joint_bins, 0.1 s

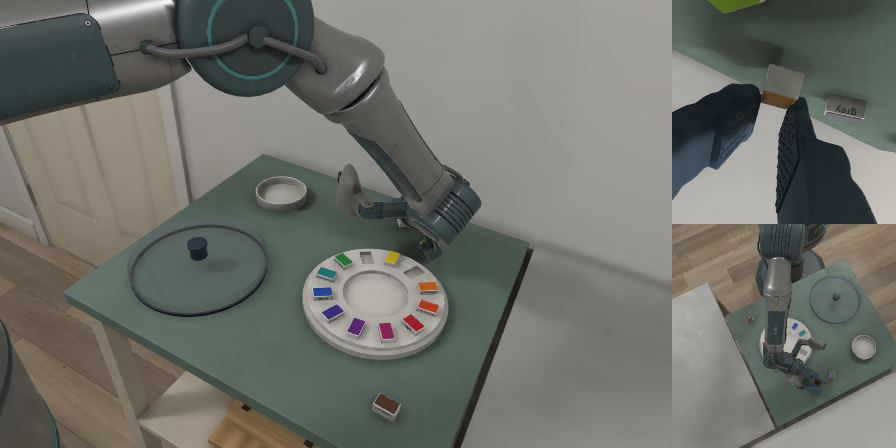R joints 56 75 66 -101 -52 49, 605 -505 817, 79 21 -57, -26 97 0, 17. Torso joints 236. Base. Camera -150 -476 1336, 79 9 -60, 14 -99 4

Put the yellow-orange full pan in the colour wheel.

128 121 141 143 135 120 33 128 128 128 128
